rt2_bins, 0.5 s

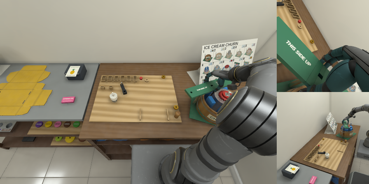R 411 -200 1087, 1 -1 -100, 93 37 1, 48, tips 13 9 105, 20 70 106, 5 70 105. Base. Head 0 52. Camera 15 158 1542, 61 0 -79, 0 -100 0

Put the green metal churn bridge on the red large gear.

0 128 82 123 128 128 57 149 128 128 128 128 128 128 128 128 128 128 128 128 128 128
